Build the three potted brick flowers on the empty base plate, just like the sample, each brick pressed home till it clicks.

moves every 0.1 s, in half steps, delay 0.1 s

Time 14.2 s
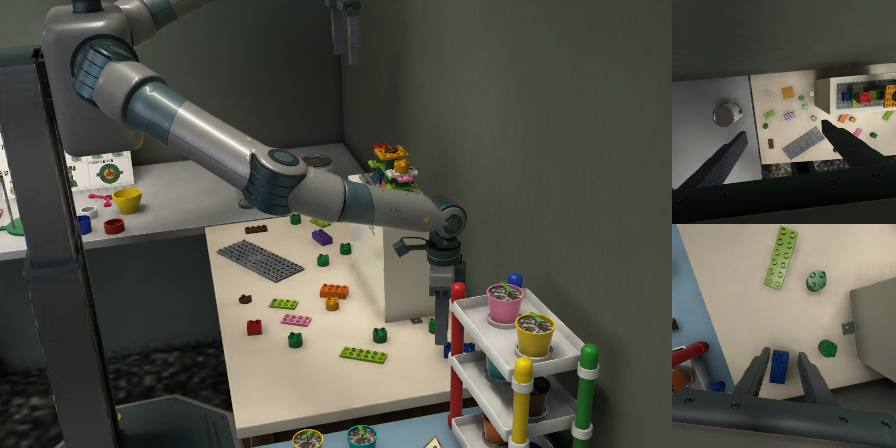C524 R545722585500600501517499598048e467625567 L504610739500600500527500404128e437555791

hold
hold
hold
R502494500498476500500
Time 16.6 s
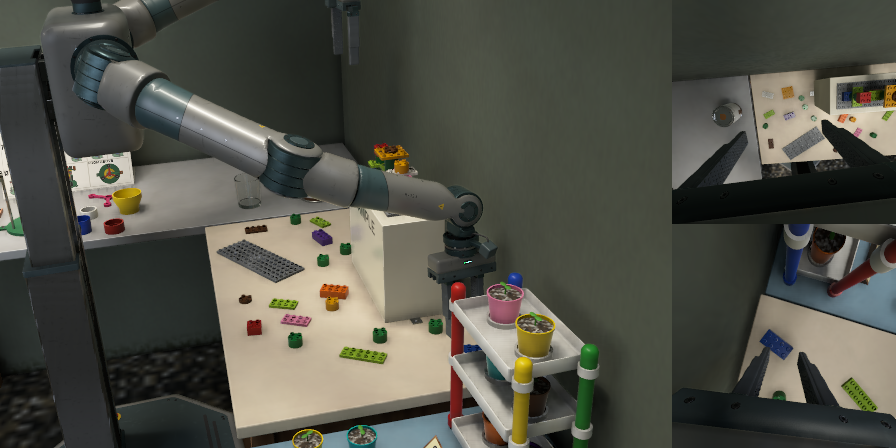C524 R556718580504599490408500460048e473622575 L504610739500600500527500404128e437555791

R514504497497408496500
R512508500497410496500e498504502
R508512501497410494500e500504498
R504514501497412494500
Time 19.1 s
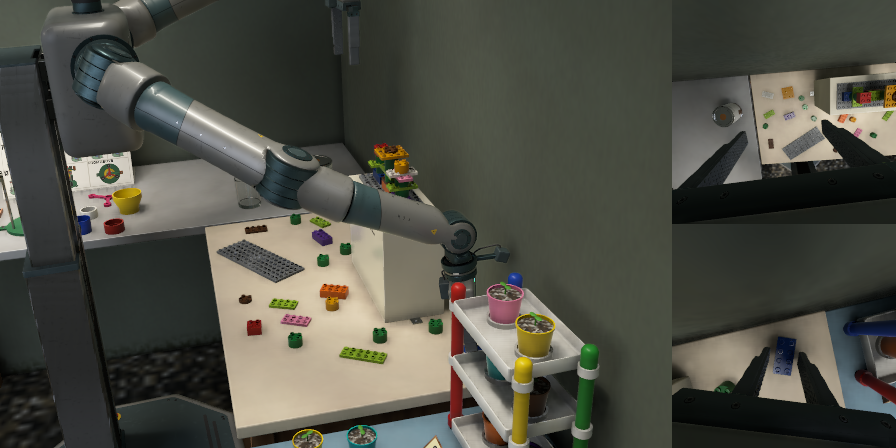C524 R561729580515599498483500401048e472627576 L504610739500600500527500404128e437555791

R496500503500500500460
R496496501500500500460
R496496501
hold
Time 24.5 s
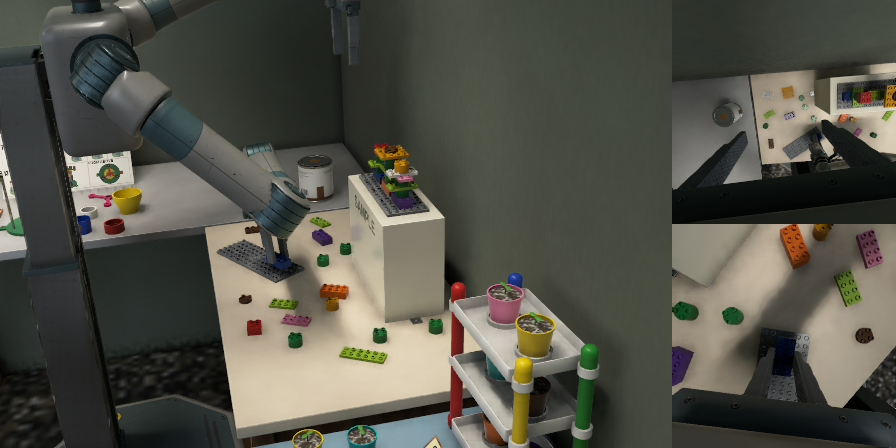C524 R455724685511599488427500432031e464657610 L504610739500600500527500404128e438555791

R482488515
R486504513
R490516510
R494518503
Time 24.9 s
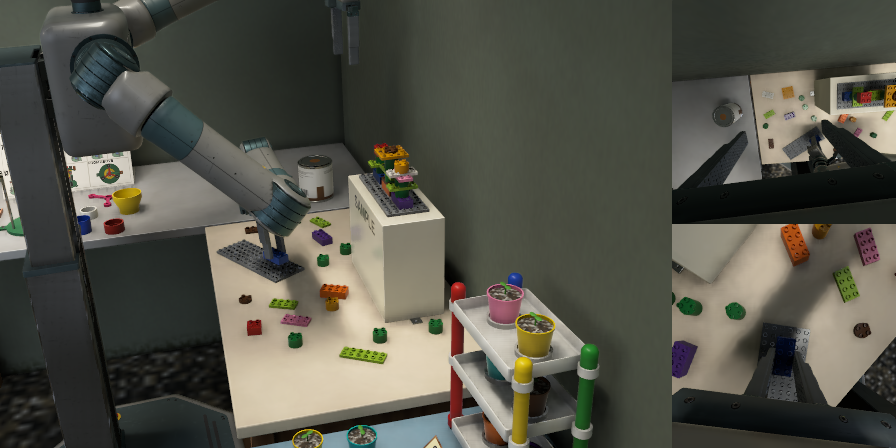C524 R453722687511599488427500432031e464657613 L504610739500600500527500404128e438555791

hold
hold
hold
hold
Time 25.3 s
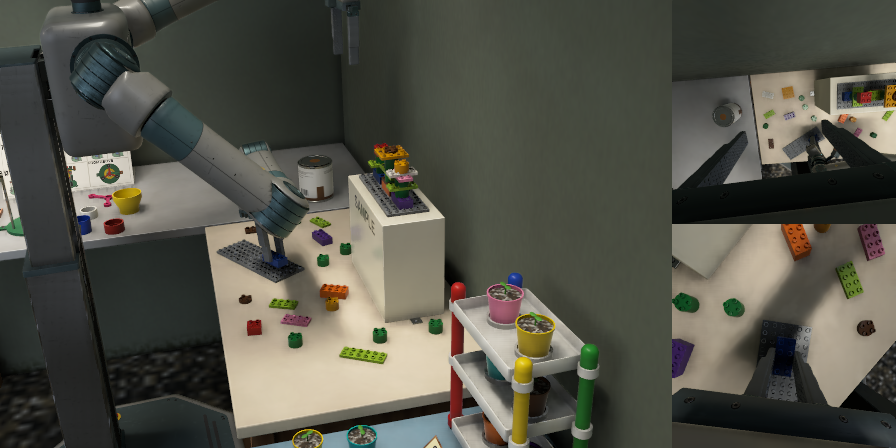C524 R452725688511599488427500432031e463658613 L504610739500600500527500404128e438555791

R500506500
R500514500
R498518500
R498516500
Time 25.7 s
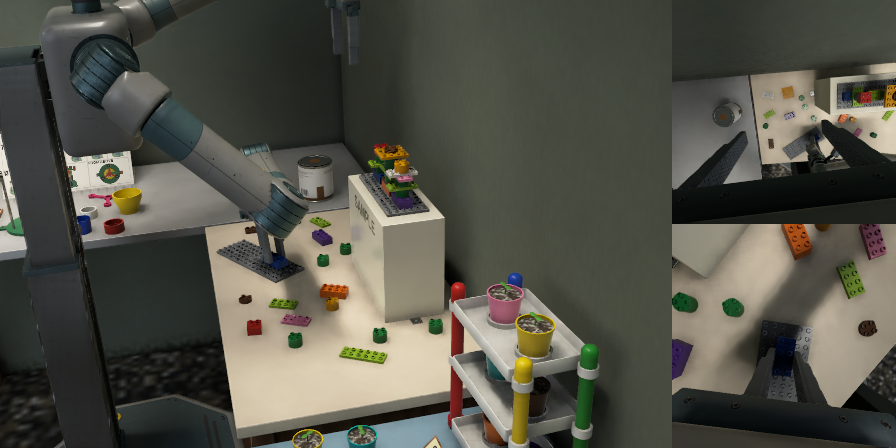C524 R452726688510599488427500432031e463658613 L504610739500600500527500404128e438555791

hold
hold
R498504500
hold
hold
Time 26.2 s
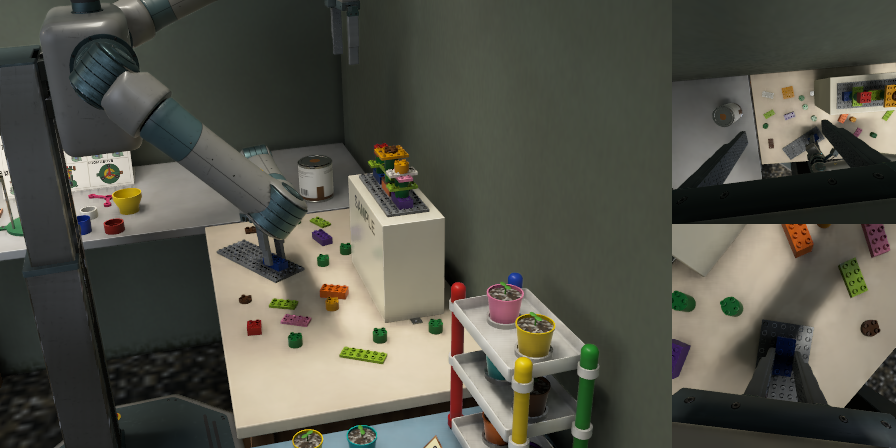C524 R452727688511599488427500432031e463659613 L504610739500600500527500404128e438555791

R498506498
hold
R498508498
R498514498
R498520498
R498526498
R498530498
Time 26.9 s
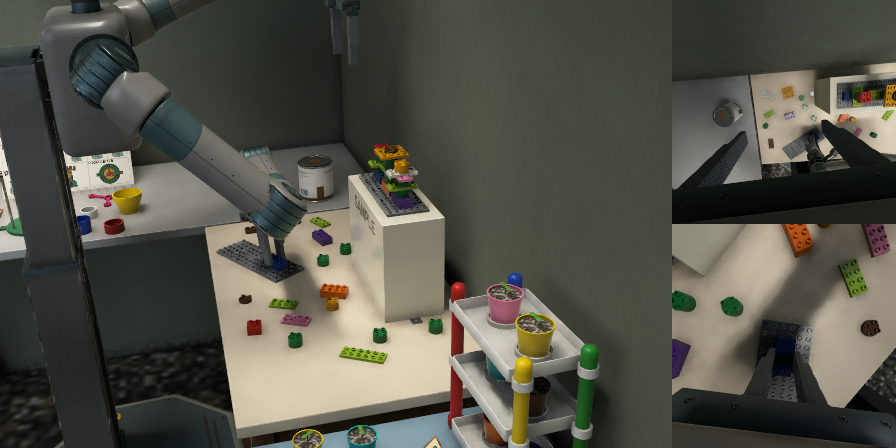C524 R452727688511599488427500432031e463659613 L504610739500600500527500404128e438555791

R498532498
hold
R498522498
R498514498
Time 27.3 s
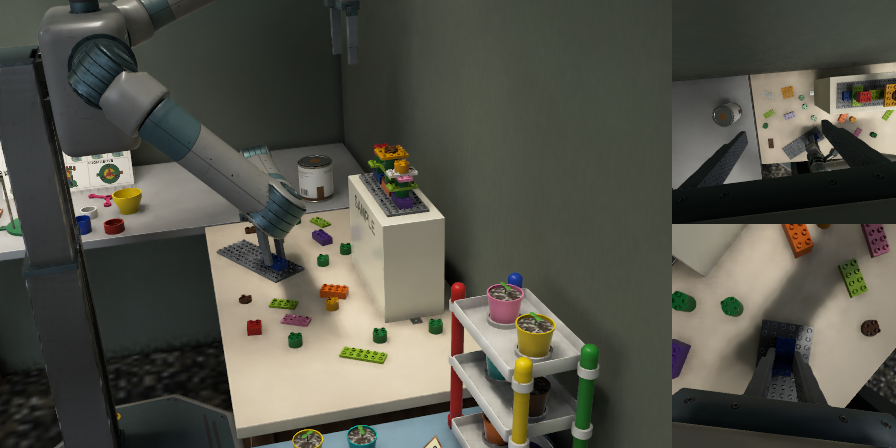C524 R452727688511599488427500432031e463659614 L503610739500600500527500404128e438555791

R498512498
hold
hold
hold
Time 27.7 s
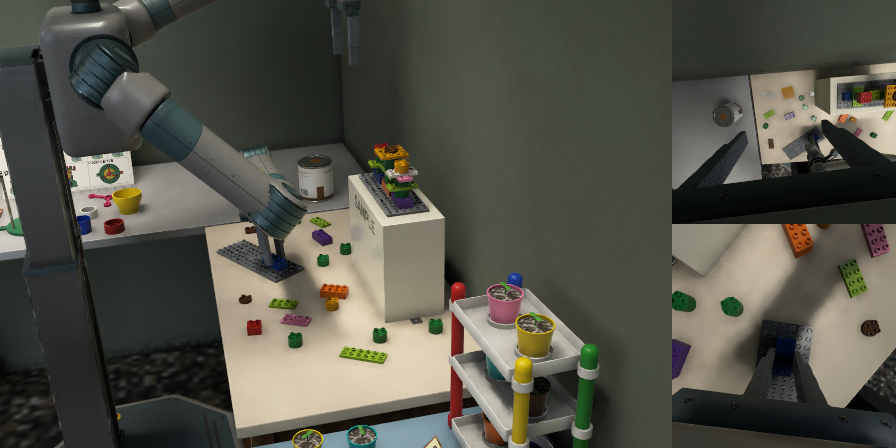C524 R452727688511599488427500432031e463659614 L504610739500600500527500404128e438555791

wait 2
R498502498
R498494498
R498492498
hold
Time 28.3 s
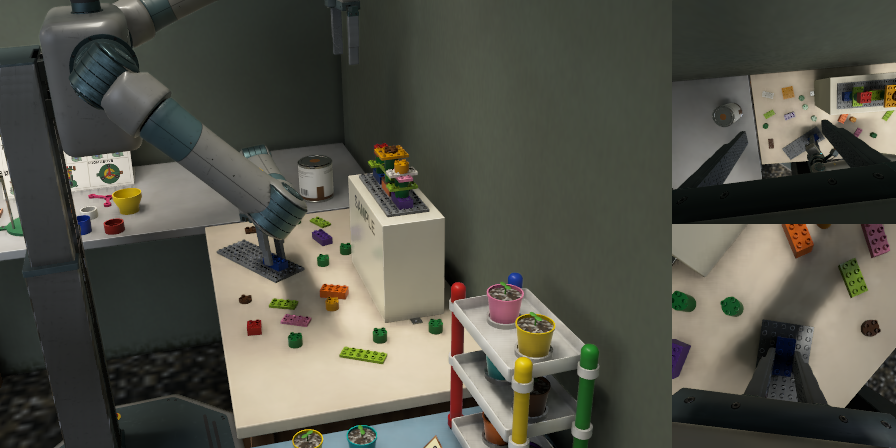C524 R452727688511599488427500432031e463659613 L504610739500600500527500404128e438555791

hold
hold
hold
hold
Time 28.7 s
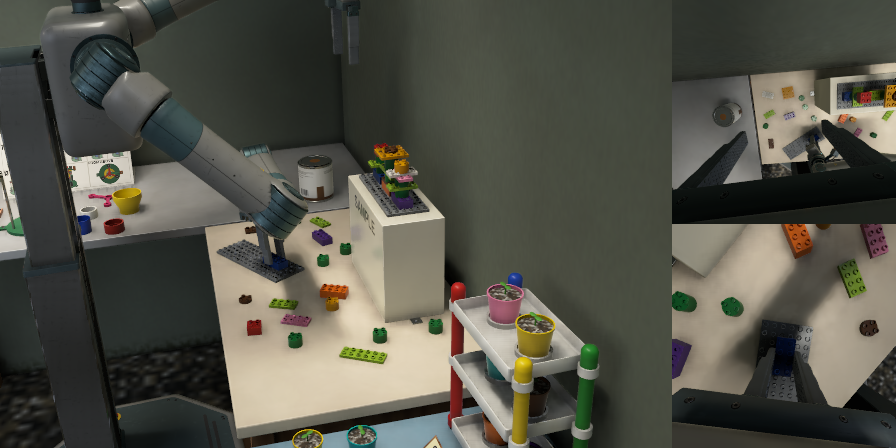C524 R452726688511599488427500432031e463659613 L504610739500600500527500404128e437555791

R500500500
R500500502
R500502502500502500500
R498506500
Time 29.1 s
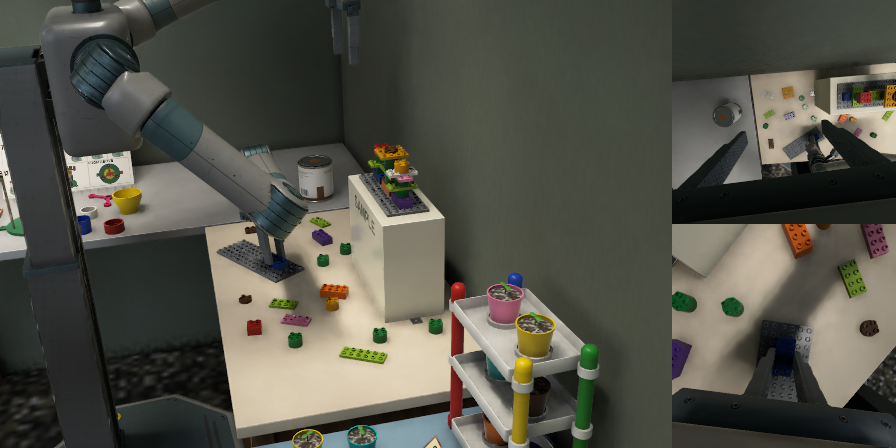C524 R453726688511599488427500432031e463659613 L504610739500600500527500404128e438555791

R498506500
hold
hold
hold
R498502498
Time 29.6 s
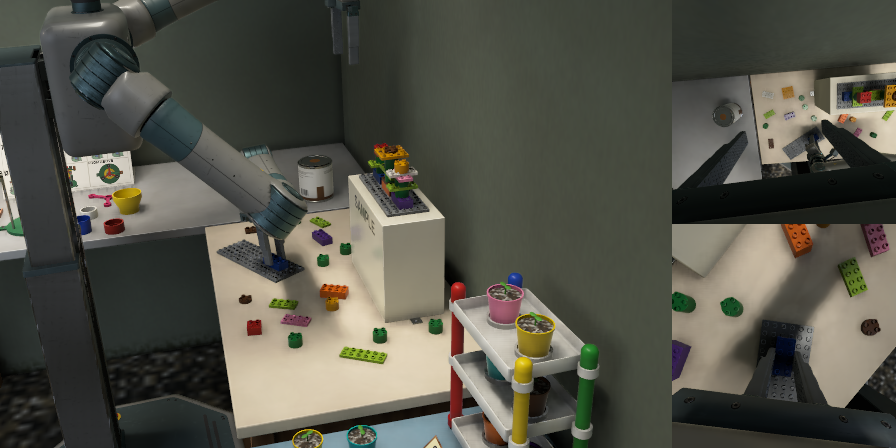C524 R452727688511599488426500432031e463659613 L504610739500600500527500404128e438555791

hold
R498504498
R498506498
R498512498
R498518498
R498522498
R498528498
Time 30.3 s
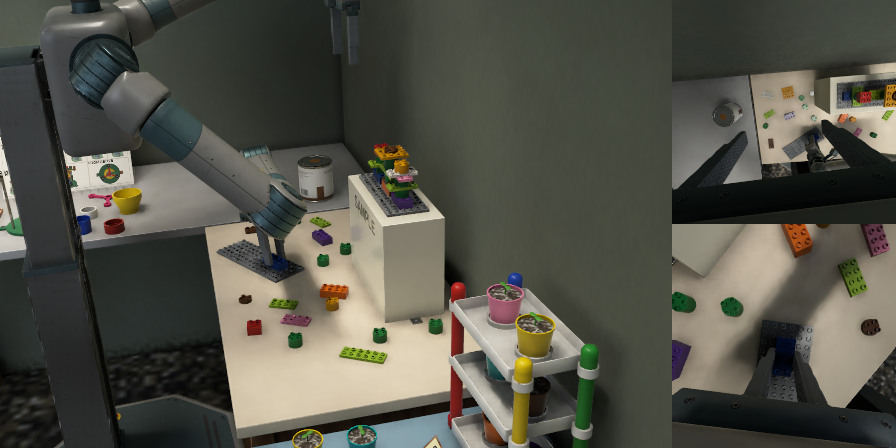C524 R452727688511599488426500432031e462659614 L504610739500600500527500404128e438555791

hold
hold
R498520498
R498510498
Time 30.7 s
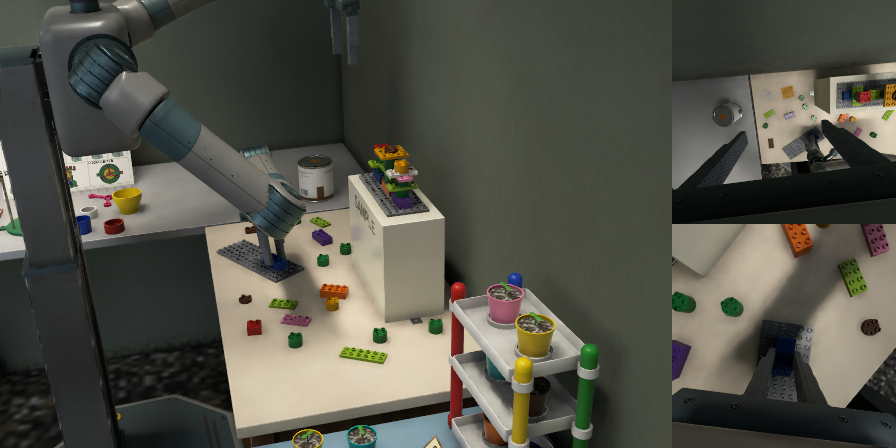C524 R452727688511599488426500432031e462659614 L503610739500600500527500404128e438555791

R498508498
hold
hold
hold
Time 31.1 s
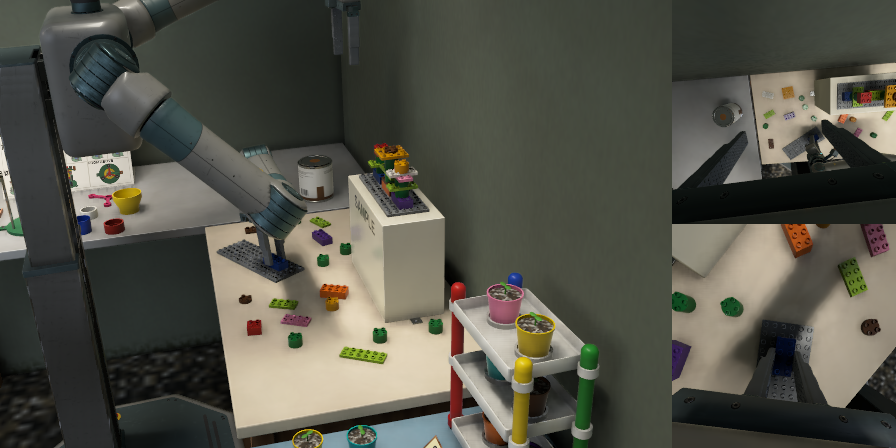C524 R452727688511599488426500433031e463659614 L504610739500600500527500404128e438555791

R498500498
R498492498
hold
hold
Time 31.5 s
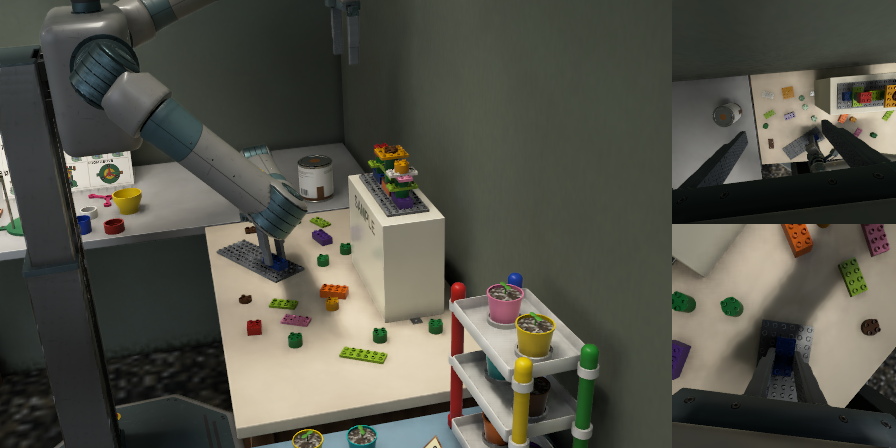C524 R452727688511599488426500432031e463659613 L504610739500600500527500404128e438555791

R498494498
hold
hold
hold
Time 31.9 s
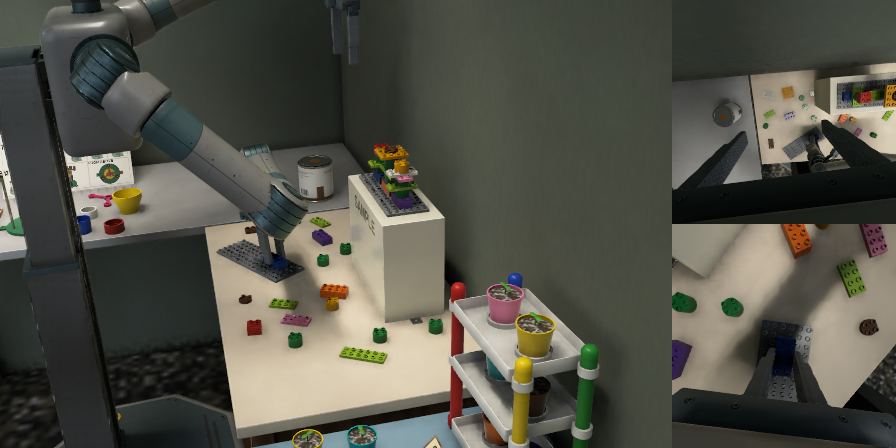C524 R452726688510599488426500432031e463659613 L504610739500600500527500404128e437555791

R500500500
hold
R498504500
R498506500
R498506500
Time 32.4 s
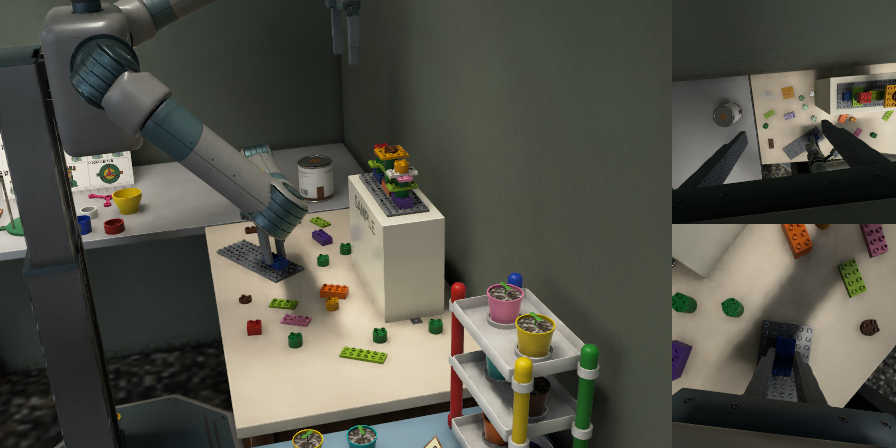C524 R453727688510599488426500432031e463659613 L504610739500600500527500404128e438555791

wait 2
R498502500
R498502498
hold
R498504498
R498506498
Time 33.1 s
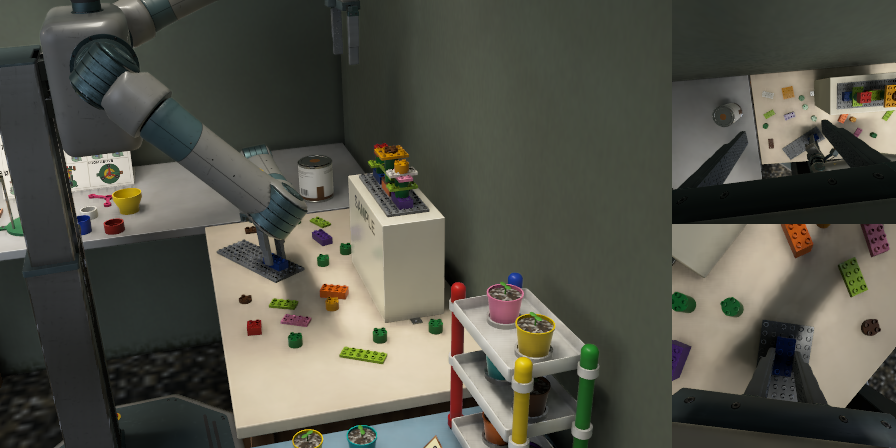C524 R453727688511599488426500432031e462659614 L504610739500600500527500404128e438555791

R498510498
R498518498
R498522498
R498528498
hold
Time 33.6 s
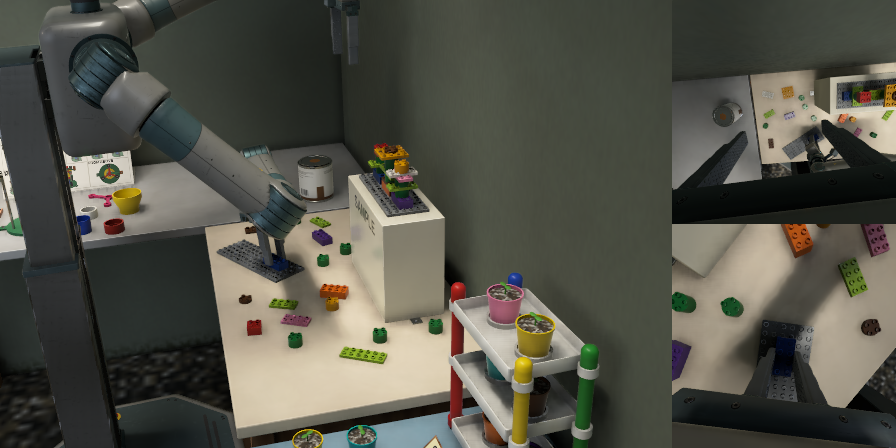C524 R453727688511599488426500432031e462659614 L503610739500600500527500404128e438555791

hold
R498520498
R498510498
R498508498
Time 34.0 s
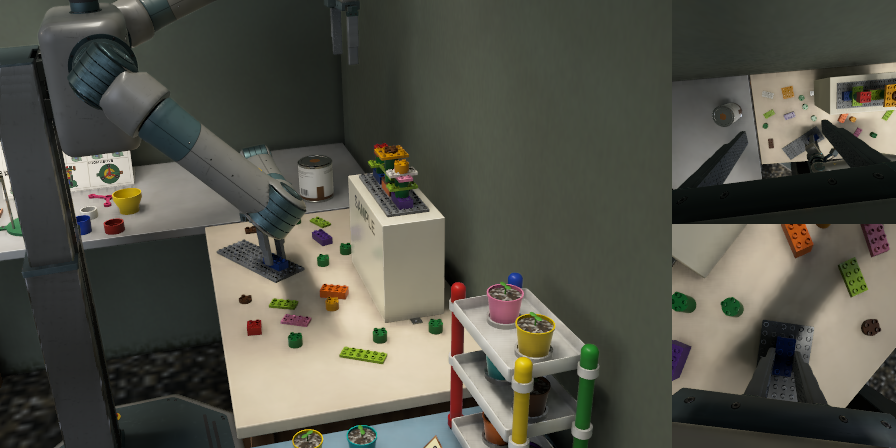C524 R453727688511599488426500432031e462659614 L504610739500600500527500404128e438555791

hold
hold
hold
hold
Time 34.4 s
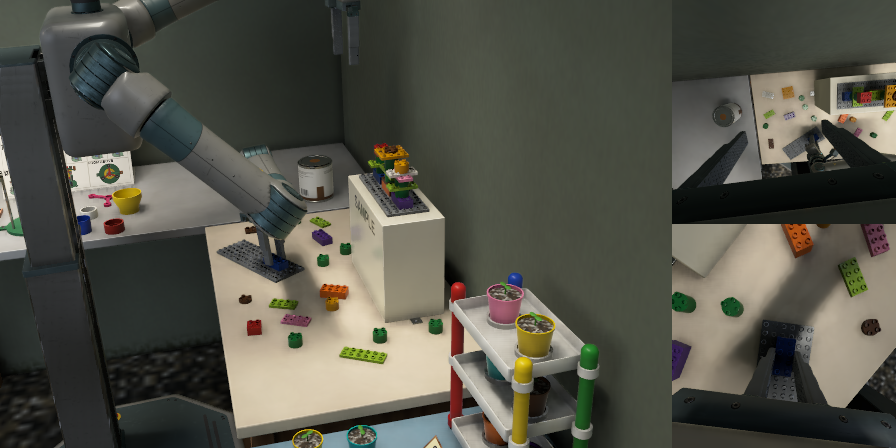C524 R453727688511599488426500432031e462659614 L504610739500600500527500404128e438555791

hold
R498500498
R498492498
R498490498
hold
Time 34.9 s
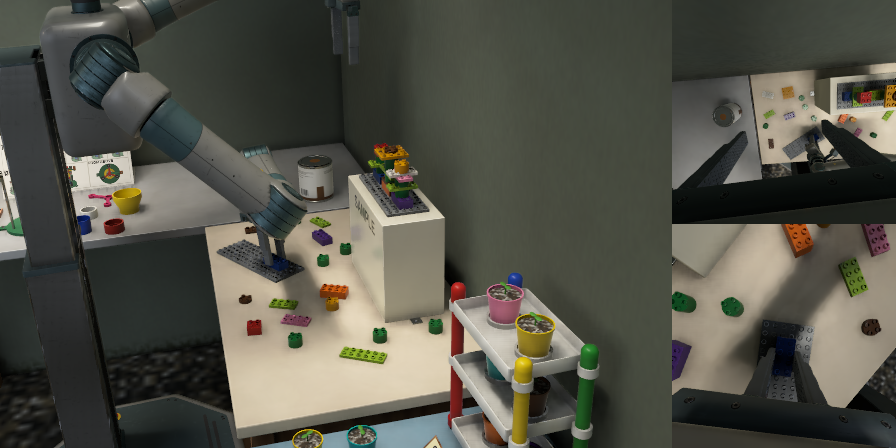C524 R453727688511599488426500432031e462659614 L504610739500600500527500404128e438555791

hold
hold
hold
hold
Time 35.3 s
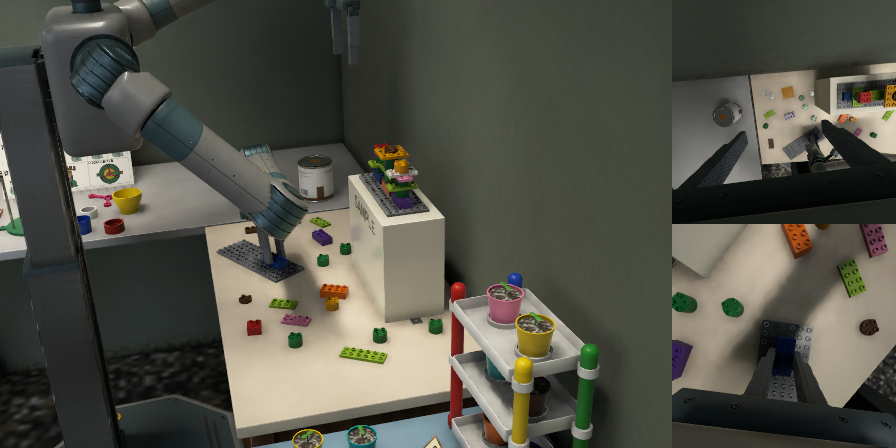C524 R452726688510599488426500432031e463659613 L504610739500600500527500404128e438555791

hold
R500502498500498500500
R498504498
R498508498
R498506500
R500504500
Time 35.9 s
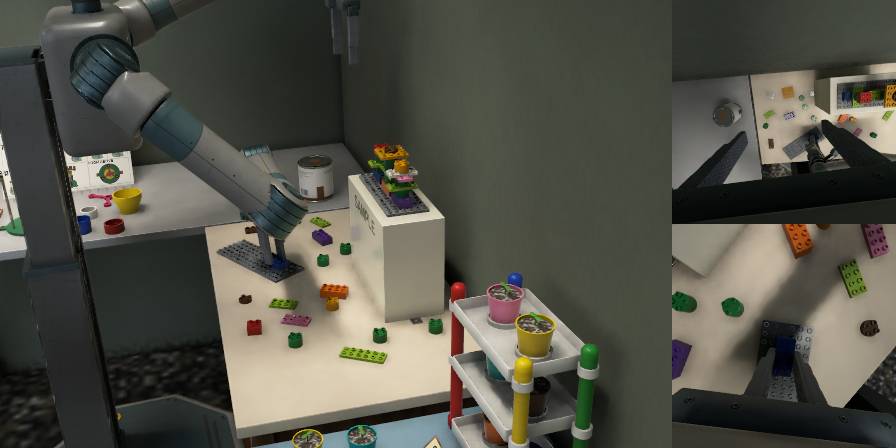C524 R453727688510599488427500432031e463659613 L504610739500600500527500404128e438555791

hold
R498502500
hold
R498502498
R498504498502500500500
R498506498
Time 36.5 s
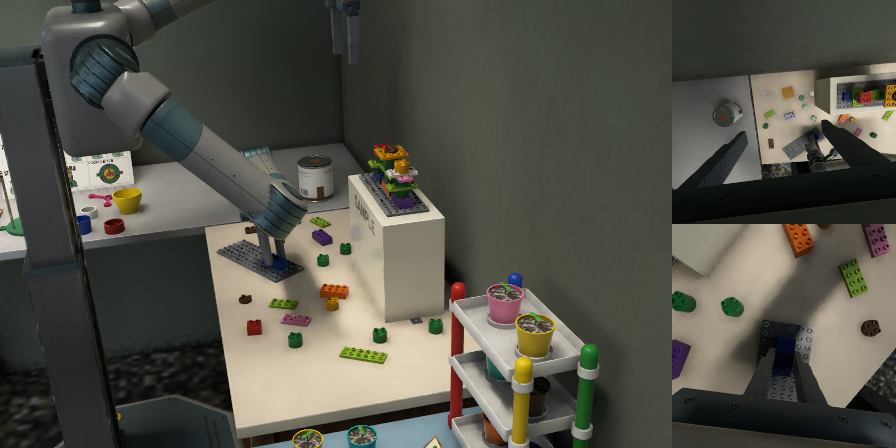C524 R453727688511599488427500432031e463659613 L504610739500600500527500404128e438555791

R498512498
R498520498
R498528498
R498534498
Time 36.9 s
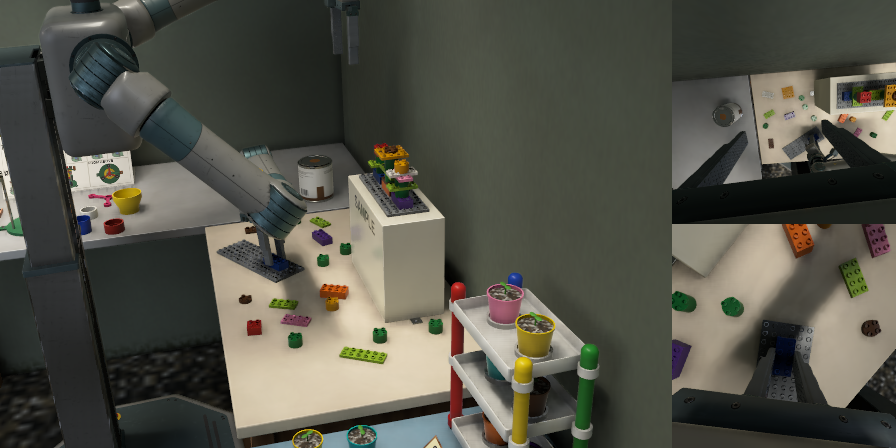C524 R453727688511599488427500432031e462659613 L504610739500600500527500404128e438555791

hold
hold
R498528498
R498518498
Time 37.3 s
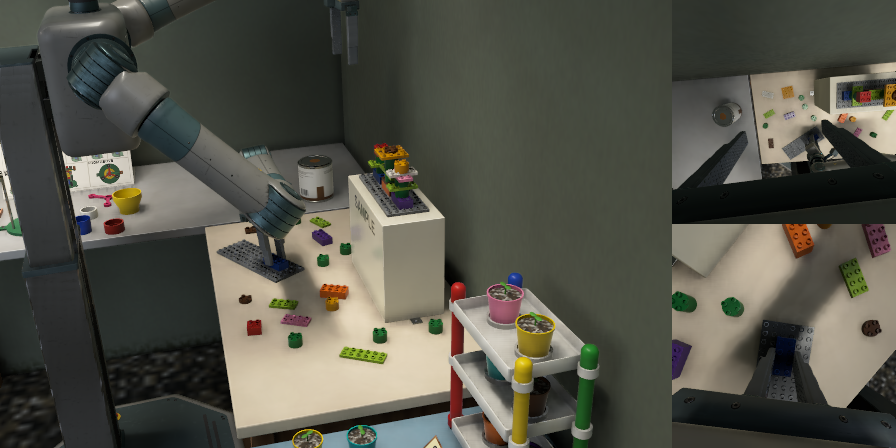C524 R453727688511599488427500432031e462659613 L503610739500600500527500404128e438555791

R498514498
R498508498
hold
hold
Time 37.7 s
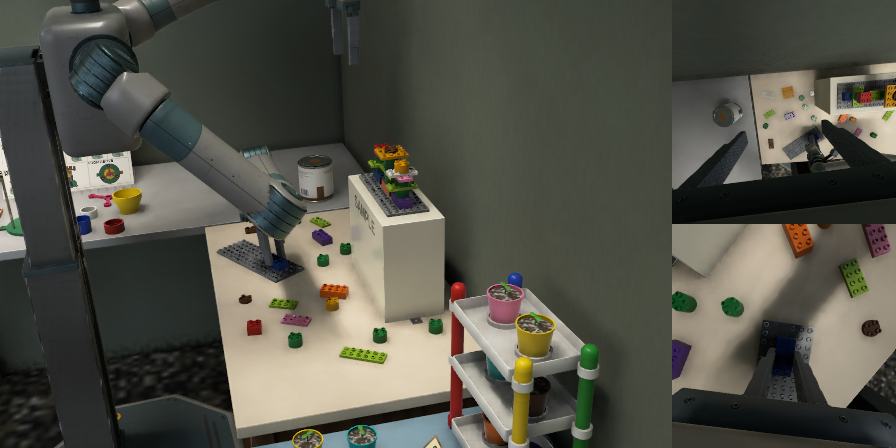C524 R453727688511599488427500432031e462659613 L504610739500600500527500404128e438556791

hold
hold
hold
R498500498
R498492498
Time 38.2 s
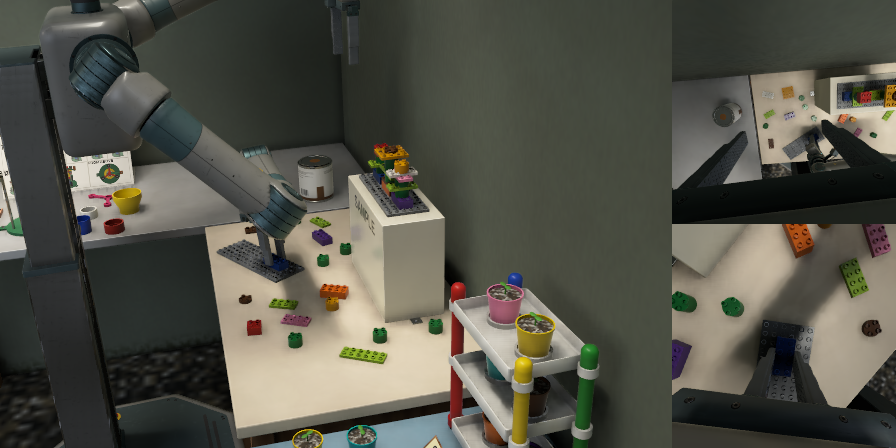C524 R453727688511599488427500432031e462659613 L504610739500600500527500404128e438555791

R498490498
hold
hold
hold
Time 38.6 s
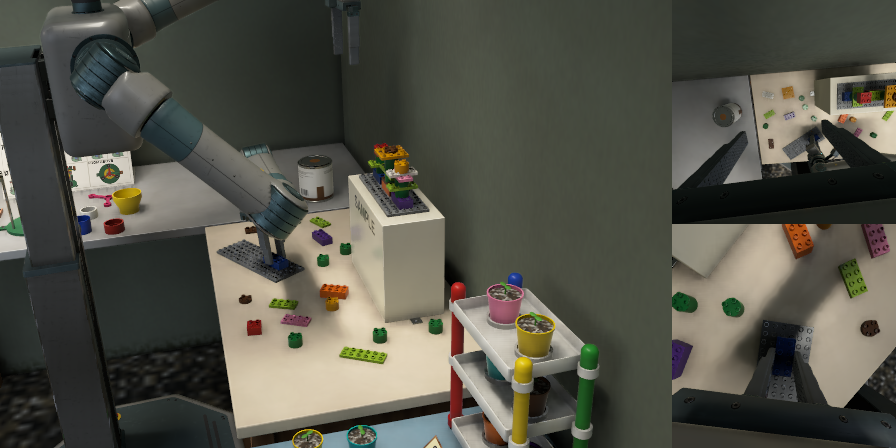C524 R453726688511599489427500432031e463659613 L504610739500600500527500404128e438555791

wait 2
R496500501500498500500
R494502503
R494504503
R496508501
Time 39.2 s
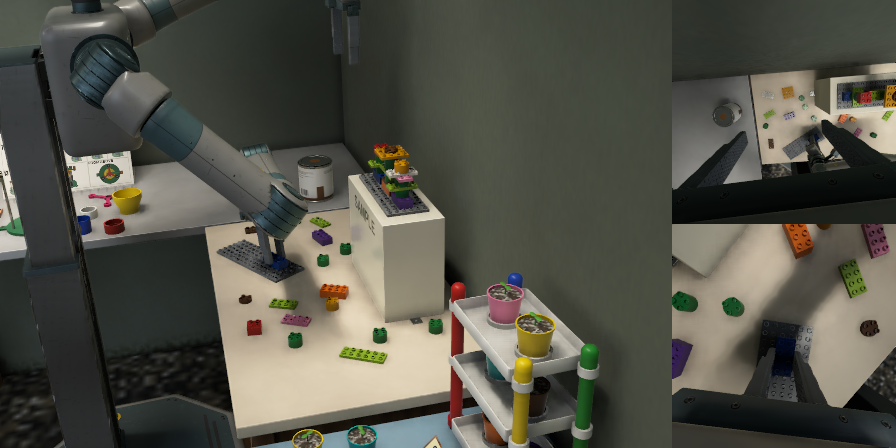C524 R452726688511599489427500431031e463659613 L504610739500600500527500404128e438555791

R498506500
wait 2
R498500500
R498502498
hold
R498504498
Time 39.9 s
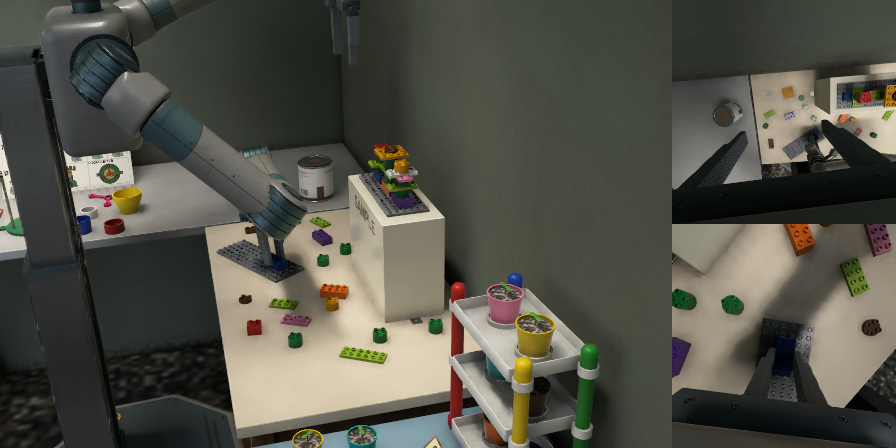C524 R452727689511599489427500431031e462659613 L504610739500600500527500404128e438555791

R498506498
R498512498
R498520498
R498528498
R498534498
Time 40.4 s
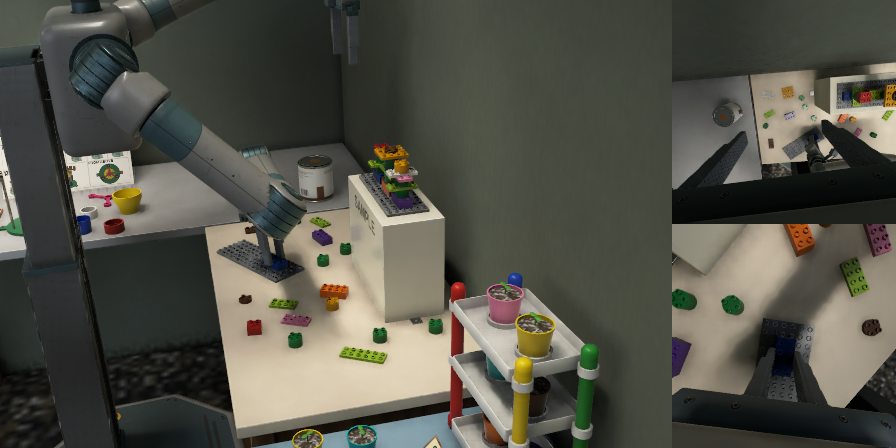C524 R452727689511599489427500431031e462659614 L504610739500600500527500404128e438555791

hold
hold
R498526498
R498518498
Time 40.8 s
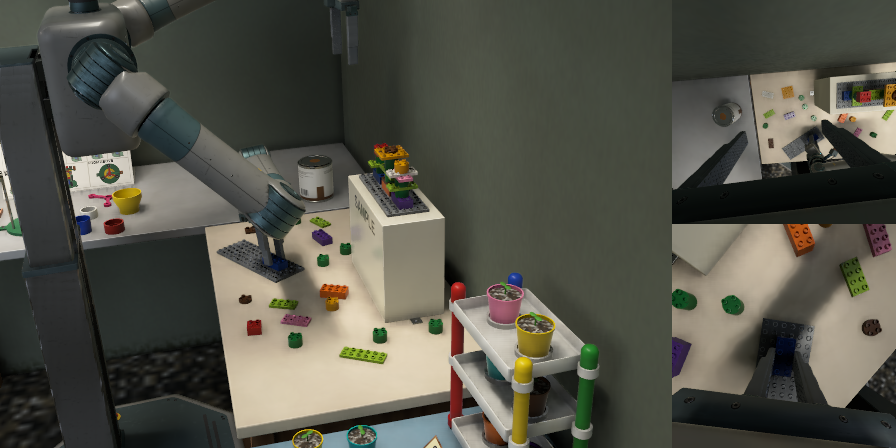C524 R452727689512599488427500431031e462659614 L503610739500600500527500404128e438555791

R498512498
R498508498
hold
hold
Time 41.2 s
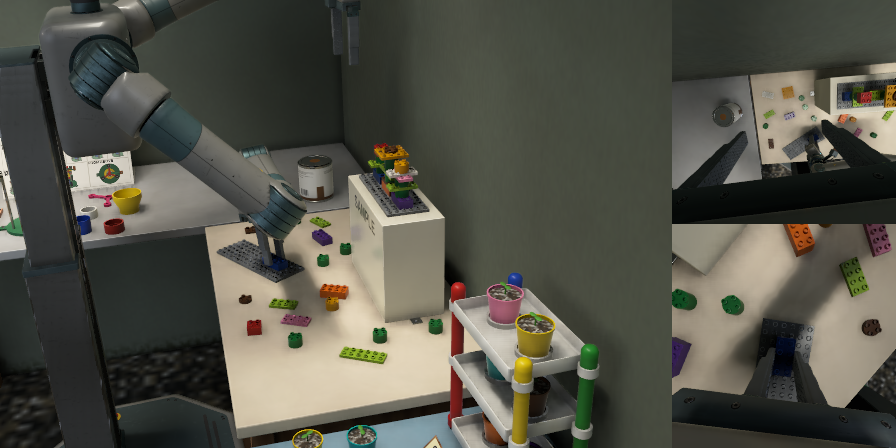C524 R452727689511599488427500431031e462659614 L504610739500600500527500404128e438556791

hold
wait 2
R498500498
R498492498
R498490498
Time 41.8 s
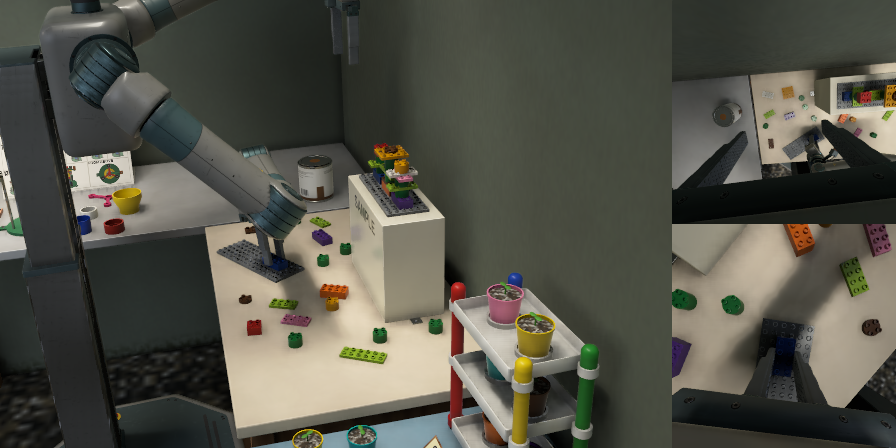C524 R452727689511599488427500431031e462659614 L504610739500600500527500404128e438555791

hold
hold
hold
hold
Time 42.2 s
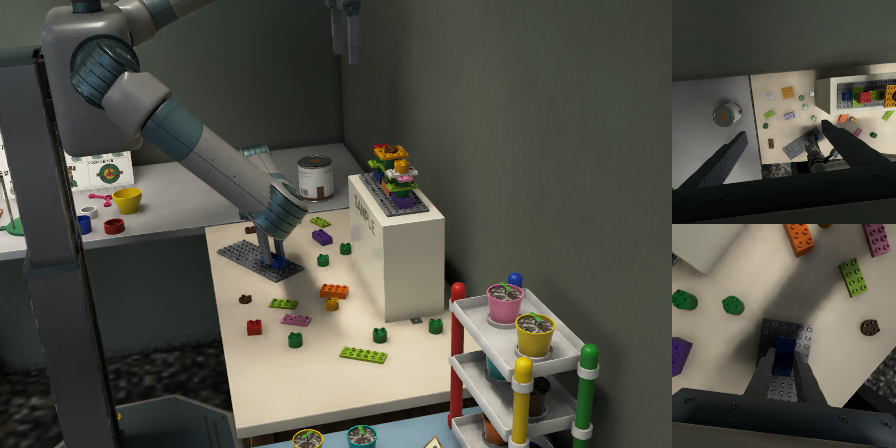C524 R452726688511599489427500431031e463659613 L504610739500600500527500404128e438555791

hold
R500500500500502500500
R502502498500504500500
R502504498
R500506498
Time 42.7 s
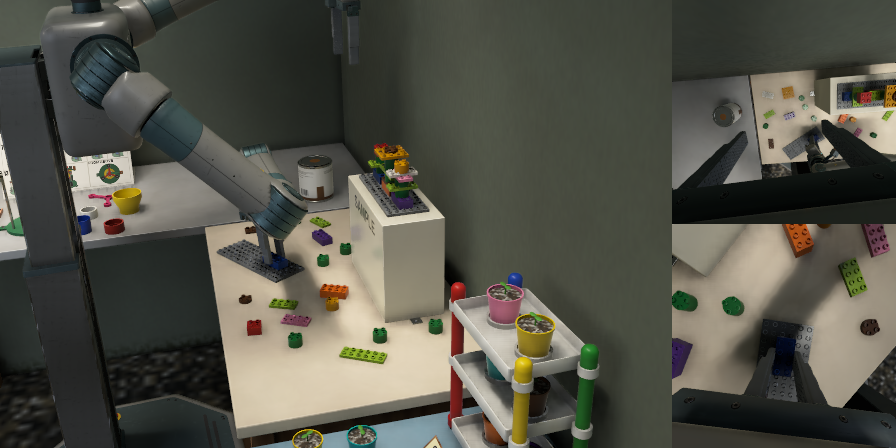C524 R452726688510599489427500432031e463659613 L504610739500600500527500404128e438555791

hold
R498504500
hold
hold
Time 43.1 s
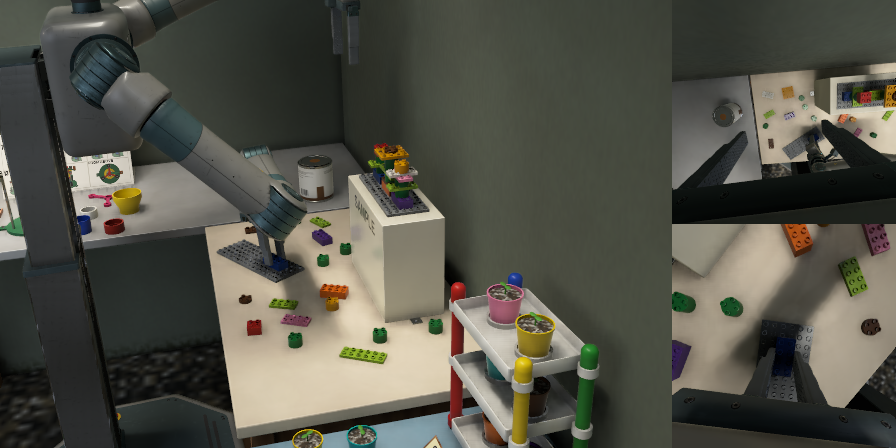C524 R452727688511599489426500433031e462659613 L504610739500600500527500404128e438555791

R498502498
R498502498500500500500
R498504498
R498506498
R498514498
R498522498
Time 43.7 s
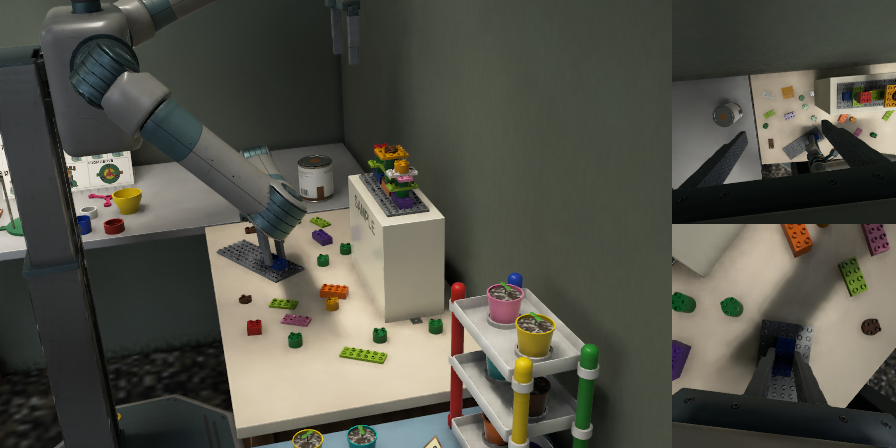C524 R452727688511599488426500433031e462659613 L504610739500600500527500404128e438555791

R498530498
R498538498
R498540498
hold
